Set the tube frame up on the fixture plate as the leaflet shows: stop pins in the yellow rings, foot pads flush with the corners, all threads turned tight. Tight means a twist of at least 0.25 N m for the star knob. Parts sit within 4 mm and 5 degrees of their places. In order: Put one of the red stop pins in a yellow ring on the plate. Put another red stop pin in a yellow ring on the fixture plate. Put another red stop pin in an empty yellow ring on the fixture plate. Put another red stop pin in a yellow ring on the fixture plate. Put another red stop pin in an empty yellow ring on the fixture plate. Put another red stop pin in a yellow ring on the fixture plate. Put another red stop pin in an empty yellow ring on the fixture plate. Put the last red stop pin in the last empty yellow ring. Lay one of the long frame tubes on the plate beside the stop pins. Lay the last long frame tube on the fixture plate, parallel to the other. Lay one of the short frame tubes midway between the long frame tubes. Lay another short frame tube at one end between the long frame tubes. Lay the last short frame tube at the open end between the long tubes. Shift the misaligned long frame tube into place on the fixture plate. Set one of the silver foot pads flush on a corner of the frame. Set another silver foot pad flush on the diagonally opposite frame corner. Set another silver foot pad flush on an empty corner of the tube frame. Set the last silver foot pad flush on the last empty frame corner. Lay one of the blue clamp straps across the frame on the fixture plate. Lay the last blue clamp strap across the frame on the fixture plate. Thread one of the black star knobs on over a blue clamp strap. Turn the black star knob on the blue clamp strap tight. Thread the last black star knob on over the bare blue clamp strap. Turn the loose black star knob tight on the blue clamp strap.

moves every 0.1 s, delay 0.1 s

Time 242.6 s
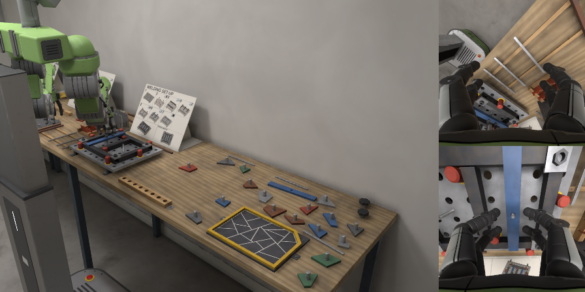C523 R353683722499600500425499566038t519473646i518527646m482527646r482473646e368635647 L283674744500600500497500600104t518560647i518440647m482439647r482560647e300633671

R535468478 L558499505500507500500t500495500i500511500m500510500r500488500
R544481472 L558499505500507499500t500495500i500511500m500510500r500488500
R548490470 L557499505501506499500t500494500i500511500m500510500r500488500
R550496469 L556499504501506499500t500493500i500511500m500511500r500488500
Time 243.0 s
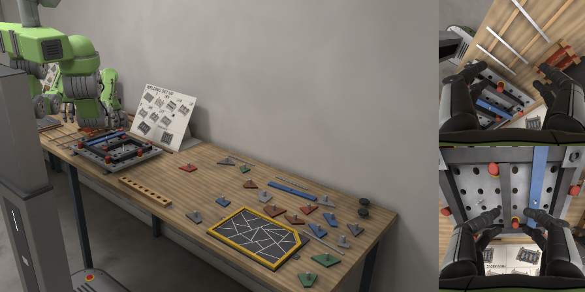C523 R370674712498600500425499566038t519473646i518527646m482527646r482473646e376638640 L308674747499600500507500600084t518553647i518453647m482451647r482546647e306632672

R550499469 L557500502500507499500t500492500i500512500m500511500r500488500
R549500469 L556500498500507499500t500491500i500512500m500511500r500489500
R550500469 L556499493500506499500t500491500i500505500m500511500r500495500
R550500469 L555499488500506499500t500491500i500505500m500505500r500496500
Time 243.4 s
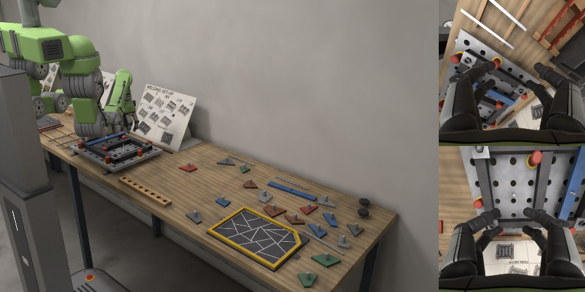C523 R391673700498600500425499566038t519473646i518527646m482527646r482473646e385639628 L332674747499600499516501599060t518542647i518466647m482464647r482533647e313631674

R550500469 L554499483500507499500t500490500m500505500
R550501468499500499500 L552499478501507499500t500497499i500507499m500506499r500494499
R550501468 L551499474501506499500t500491498i500517496m500518496r500483496
R549500469 L549499471500506499500t500496500i500500499m500501500r500501500
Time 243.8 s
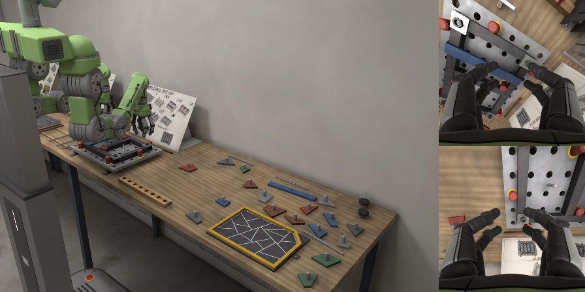C523 R413673687499600500425499566038t519473646i518527646m482527646r482473646e392638618 L356674738500600500526500597044t518534646i518474646m482473646r482526646e319630672

R549500469 L548499469499507499500t500492499i500506499m500507498r500494499
R549500469 L547500468500507499500t500501501i500492502m500492502r500508502
R549500470 L547500468500506500500m500494501
R548499470 L547500469500506500500t500503501r500506501e520500498
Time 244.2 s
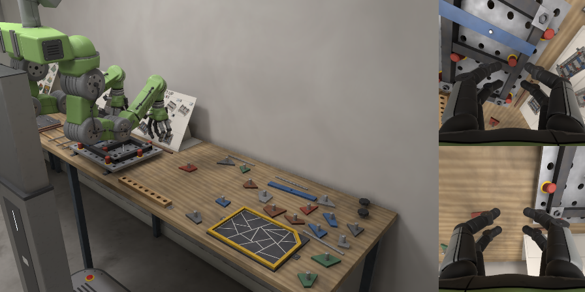C523 R434673674498600500425499566038t519473646i518527646m482527646r482473646e398637612 L376674725499600500535500594042t518530646i518472646m482472647r482528646e326629669

R548499470 L547499469499507499500e521500499
R547500469 L547499469499507499500
R546500466 L547499469500506499500i500499500
R542499462 L547500468500506499500
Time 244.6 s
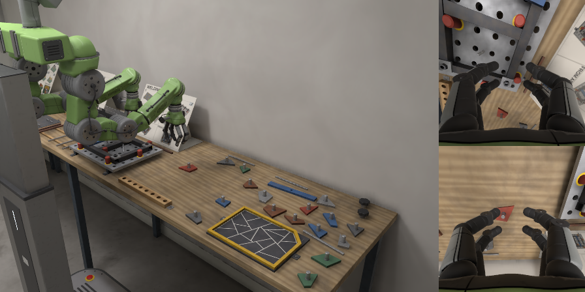C523 R455674661498600500425499566038t519473646i518527646m482527646r482473646e405636608 L397675712499600500544500590046t518531647i518470647m482469647r482530647e336628668

R536499458 L547499468500506499500
R529499453 L546499469500507499500
R522499449500500499500 L546499469500507499500
R515499446 L546499469500506499500
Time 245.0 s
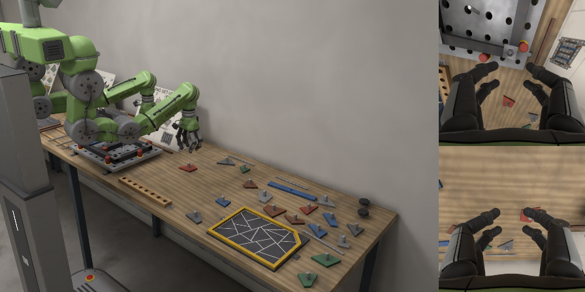C523 R468674641499600500425499566038t519473646i518527646m482527646r482473646e408635601 L418675699499600500553500585046t518531647i518469647m482469647r482530647e349624667

R509499444 L546499469500506499500
R504499444 L539499474500506499500
R502499443 L530499480500505499500
R500499444e487491482 L518499488e512497498
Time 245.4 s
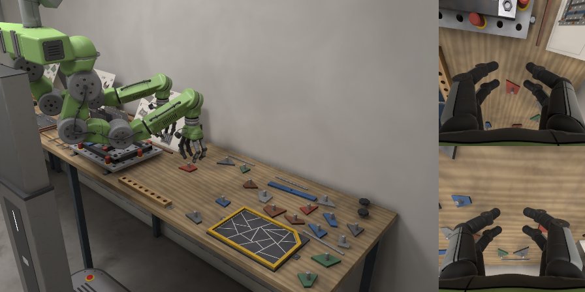C523 R472674617499600500425499566038t519473646i518527646m482527646r482473646e403635592 L436675687499600500560501580046t518531647i518469647m482469647r482531647e363619664

R500499444 L506499496
R500499444e495500487
R500499444e498504488
R501499444e500501489
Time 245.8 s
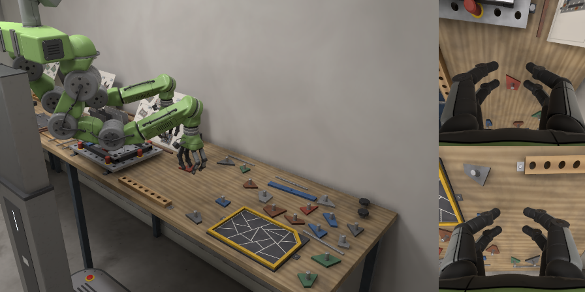C523 R473673592499600501425499566038t519473646i518527646m482527646r482473646e400634585 L438675686500600500560500580046t518531647i518469647m482469647r482530647e364620664

R502499444e502500489
R501500451
R500499462
R499498476499500499500
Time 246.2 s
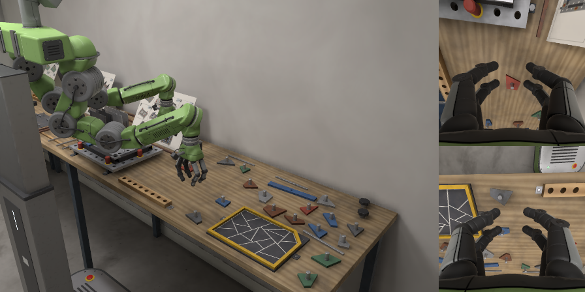C523 R474673571499600500425499566038t519473646i518527646m482527646r482473646e401633581 L438675686500600500560500580046t518531647i518469647m482469647r482530647e364620664

R499499490
hold
hold
hold
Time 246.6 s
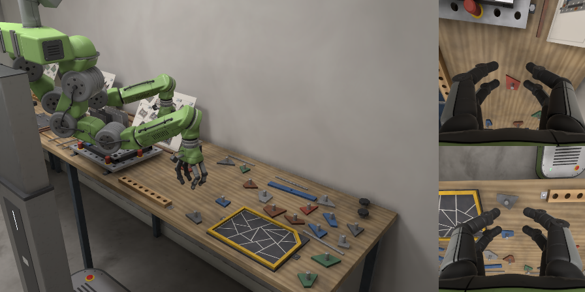C523 R474673569500600500425500566038t519473646i518527646m482527646r482473646e401634580 L438675686500600500560500580046t518531647i518469647m482469647r482530647e364620664

hold
R498499500
R497499501
hold
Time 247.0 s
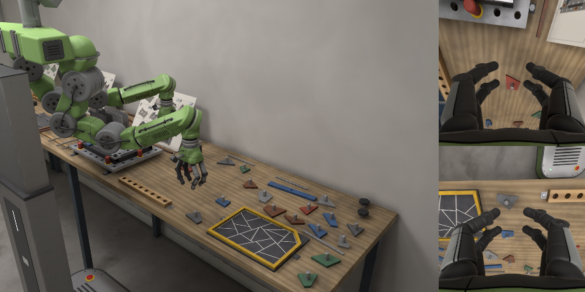C523 R474673569500600500425500566038t519473646i518527646m482527646r482473646e401634580 L438675686500600500560500580046t518531647i518469647m482469647r482530647e364620664

R497499501
hold
hold
hold
B501498500
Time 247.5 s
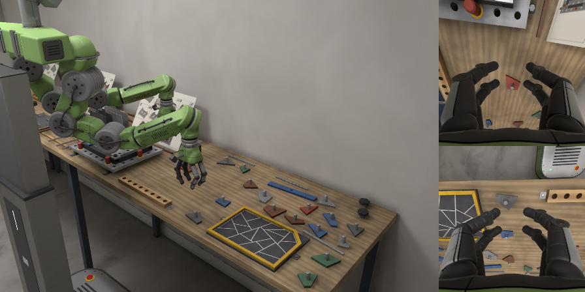C523 R474673569500600500425500566038t519473646i518527646m482527646r482473646e400634580 L438675686500600500560500580046t518531647i518469647m482469647r482530647e364620664

B502493500
B503488500
B504483500
B505478500
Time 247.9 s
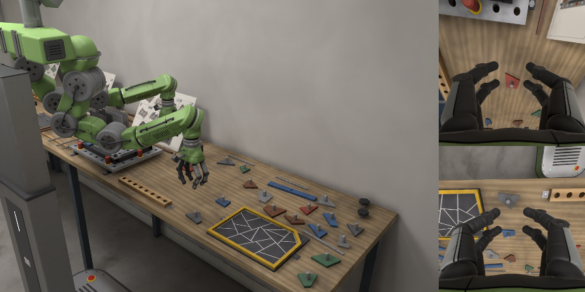C523 R477673568500600499425500566038t519473646i518527646m482527646r482473646e405634578 L442675684500600500560500580046t518531647i518469647m482469647r482530647e368620662

B506472500
B507467500
B509463500
L500500499 B510460500
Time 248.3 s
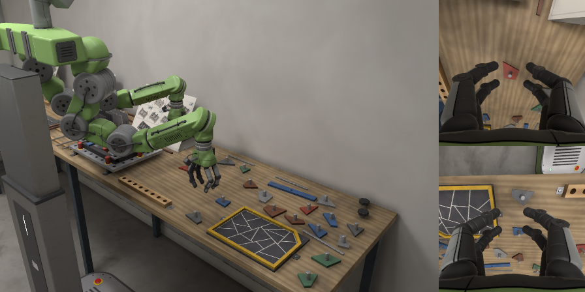C523 R490673561500600500425500566038t519473646i518527646m482527646r482473646e417634572 L454675677500600500560500580046t518531647i518469647m482469647r482530647e381620656

B511456500
B511453500
B512449500
B513446499
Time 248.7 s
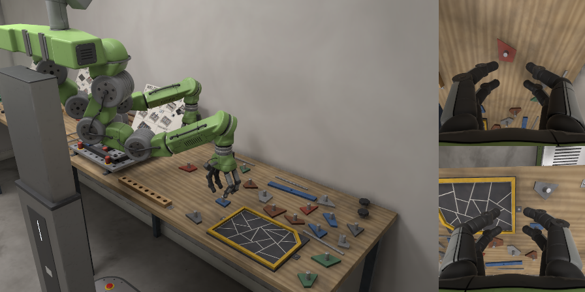C523 R509673552500600500425500566038t519473646i518527646m482527646r482473646e436634563 L473675668500600500560500580046t518531647i518469647m482469647r482530647e399620647

B513444499
B514443500
B514441500
B515440500
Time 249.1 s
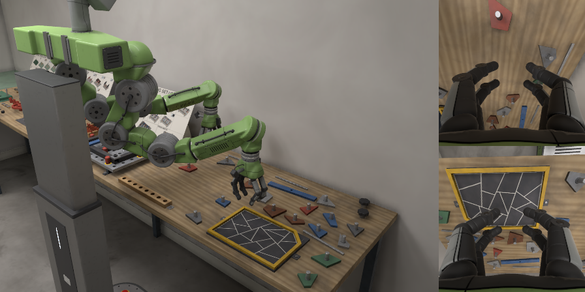C523 R532674540500600500425500566038t519473646i518527646m482527646r482473646e458634551 L496675656500600500560500580046t518531647i518469647m482469647r482530647e422620635

B515438500
B515439500
B514440500
B514440500
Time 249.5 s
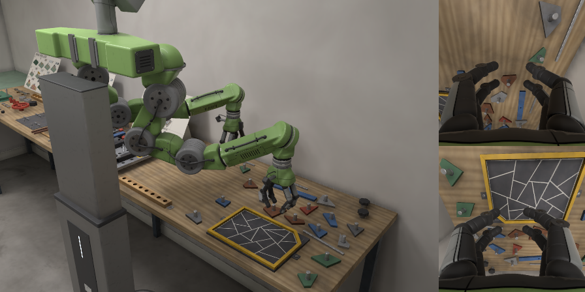C523 R556674528500600500425500566038t519473646i518527646m482527646r482473646e483634539 L521675644500600500560500580046t518531647i518469647m482469647r482530647e446620623

B514441500
R498498500 B514442500
B513445500
B512447499
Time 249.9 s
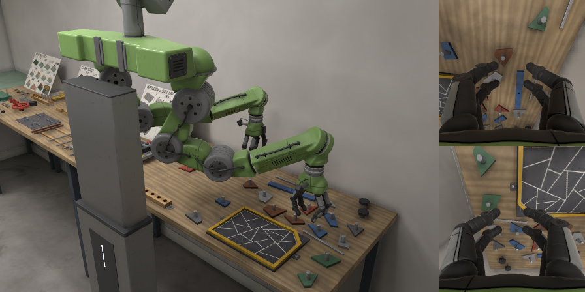C523 R579673516500600500425500566038t519473646i518527646m482527646r482473646e506634527 L543675633500600500560500580046t518531647i518469647m482469647r482530647e469620611

B512450499
B511453500
B510458500
B509461500
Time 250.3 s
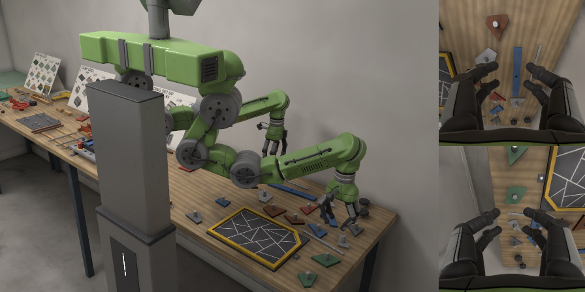C523 R598674506500600500425500566038t519473646i518527646m482527646r482473646e524634517 L562675623500600500561500580046t518531647i518469647m482469647r482530647e488620601

B509466500
B507470500
B506475500
B505480500
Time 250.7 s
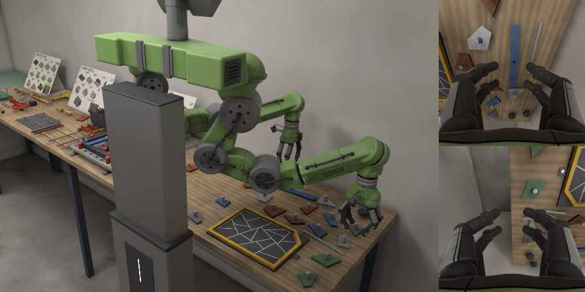C523 R610674500500600500425500566038t519473646i518527646m482527646r482473646e536634511 L574675617500600500561500580046t518531647i518469647m482469647r482530647e500620595

B504485500
B502490500
B501495500
hold
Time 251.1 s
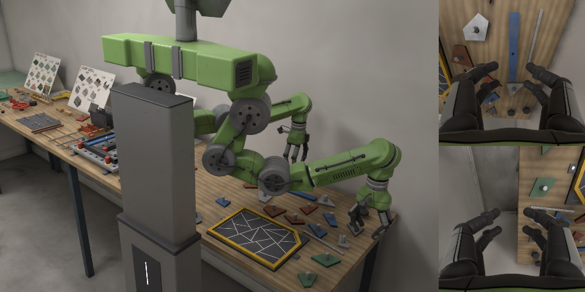C523 R614674498500600500425500566038t519473646i518527646m482527646r482473646e540634509 L579675614500600500561500580046t518531647i518469647m482469647r482531647e504620593

hold
hold
hold
hold
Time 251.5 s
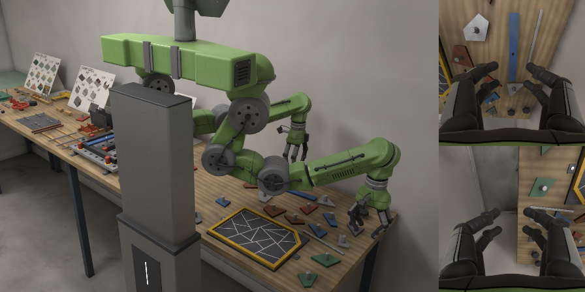C523 R614673498500600500425500566038t519473646i518527646m482527646r482473646e541634509 L578675615500600500561500580046t518531647i518469647m482469647r482530647e504620593

L496508500
L492517502
L492524503
L494527502
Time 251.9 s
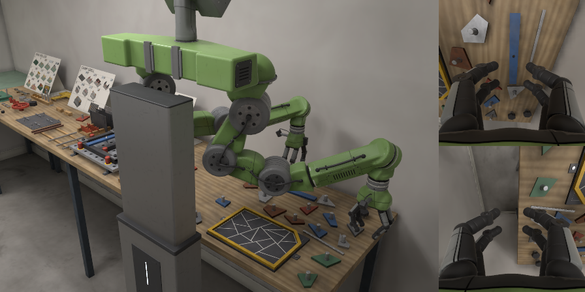C523 R614673498500600500425500567038t519473646i518527646m482527646r482473646e541634509 L577681615499600500561500579046t518531647i518469647m482469647r482531647e503624593

L496526501
L498521500
L499515500
L499511499
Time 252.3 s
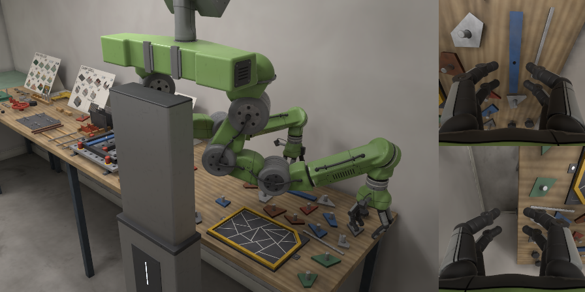C523 R614673498500600500425500566038t519473646i518527646m482527646r482473646e541634509 L576691615499600500561500580046t518531647i518469647m482469647r482531647e502628593

L499506500
L498502500
hold
hold
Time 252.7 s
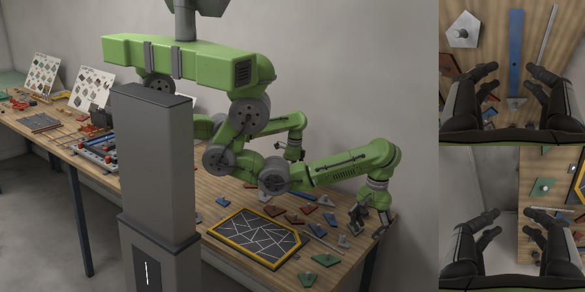C523 R614673498500600500425500566038t519473646i518527646m482527646r482473646e541634509 L576693615500600500561500580046t518531647i518469647m482469647r482531647e502629593

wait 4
L498499500
hold
hold
hold
L501507501t500498499i500503499m500503499r500497499
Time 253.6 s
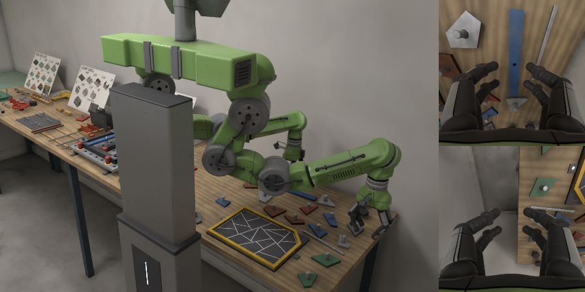C523 R614673498500600500425500566038t519473646i518527646m482527646r482473646e541634509 L576693615500600500561500580046t518531647i518469647m482469647r482531647e502629593

L504516502t500492498i500512497m500512497r500489497
L503522502499499500500t500498500i500503500m500503500r500497500
L502523501t500492499i500511498m500511498r500489498
L500521500t500502501i500496501m500496501r500504501
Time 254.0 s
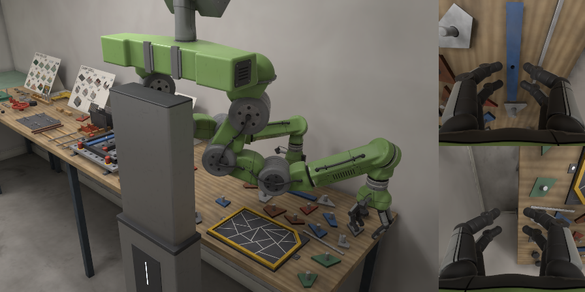C523 R614673498500600500425500566038t519473646i518527646m482527646r482473646e541634509 L578702616499600499560501580034t518526646i518476645m482476646r482524645e505630594

L498517500i500496501m500496501r500504501
L498513500
L498510500
L499506499
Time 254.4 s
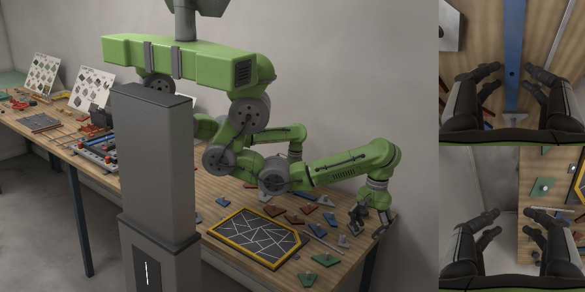C523 R614673498500600500425500566038t519473646i518527646m482527646r482473646e541634509 L578708616499600499560501580039t518528646i518473646m482473646r482527646e505632594

hold
L499500500
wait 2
Lt500497500i500502500m500503500r500498500
Lt500492500i500508500m500508500r500492500
Lt500488500i500512500m500512500r500489500
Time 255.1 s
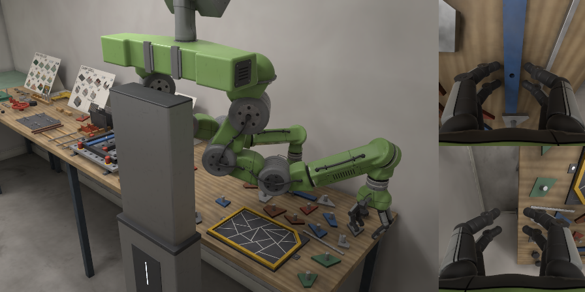C523 R614673498500600500425500566038t519473646i518527646m482527646r482473646e541634509 L578709616500600499560501580037t518526646i518473646m482474647r482527646e505632594

Lt500495500i500505500m500504500r500495500
Lt500492497i500512496m500512496r500489496
Lt500484493i500523490m500524489r500478490
Lt500478490i500530485m500531484r500470485
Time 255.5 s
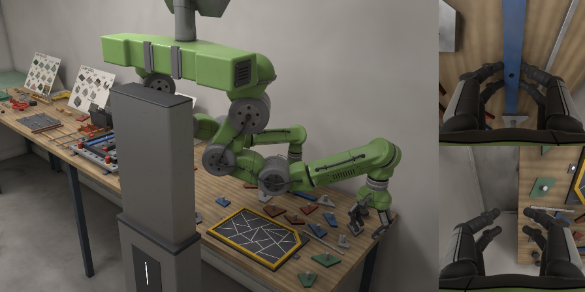C523 R614673498500600500425500566038t519473646i518527646m482527646r482473646e541634509 L578709616500600499560501580024t518520646i518480646m482480646r482520646e505632594

L498498500m500530485
L498495499
L499490500
L499482500
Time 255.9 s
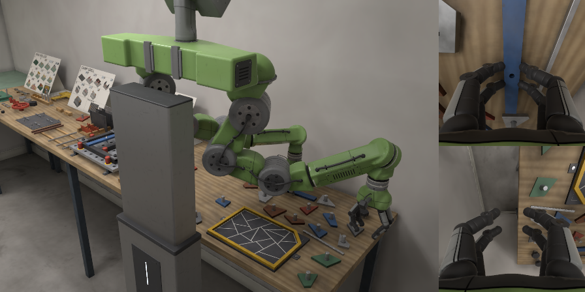C523 R614673498500600500425500566038t519473646i518527646m482527646r482473646e541634509 L578709616499600499560501580022t518519646i518481646m482481646r482519645e505632594

L498467500500499499500
L495453501500497499500
L485450508500493500500
L472456515500491501500
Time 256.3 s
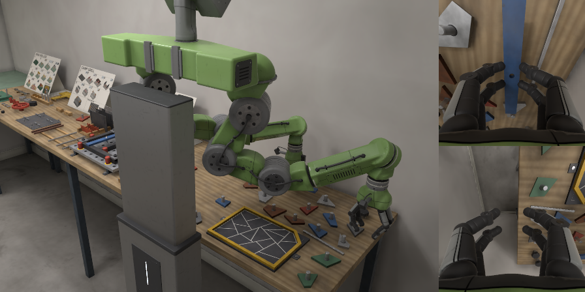C523 R614673498500600500425500566038t519473646i518527646m482527646r482473646e541634509 L576694617501600500557500582022t518519646i518481646m482481646r482519645e501629594

L460469521500490501500
L453480525500489500500
L449490526499489500500
L449495526500489501500
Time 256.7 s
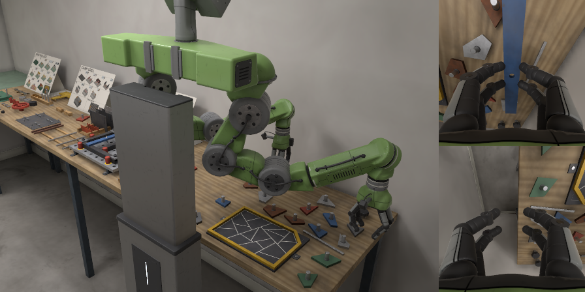C523 R614673498500600500425500566038t519473646i518527646m482527646r482473646e541634509 L560683626501600500544500590022t518519646i518481646m482481646r482519645e486630595

L449498526500489501500
L449499526500489501500
L449499527500490501500
L448499527500490501500
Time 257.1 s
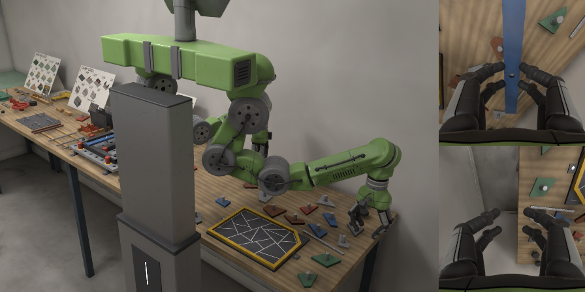C523 R614673498500600500425500567038t519473646i518527646m482527646r482473646e541634509 L538683637501600500529500596022t518519646i518481646m482481646r482519645e473632595

L448498526500489501500e476506499
L448498526500489501500
L448499527500489501500
L449498527500489500500
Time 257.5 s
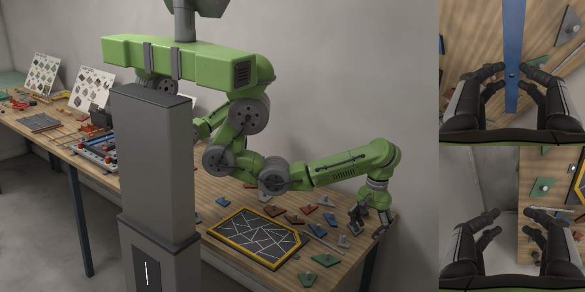C523 R614673498500600500425500566038t519473646i518527646m482527646r482473646e541634509 L517682648500600499514501599022t518519646i518481646m482481646r482519645e462634594

L449499526500489500500
L449498525501489501500
L448498524501490501500
L448498523500490501500
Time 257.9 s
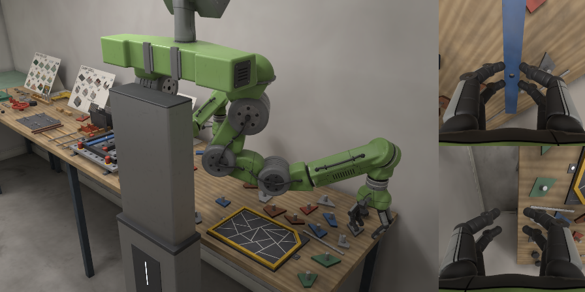C523 R614673498500600500425500566038t519473646i518527646m482527646r482473646e541634509 L495683659501600500498501600022t518519646i518481646m482481646r482519645e456635594

L448499522500489501500
L448499521501489501500
L447498520501489501500
L446498518500490500500
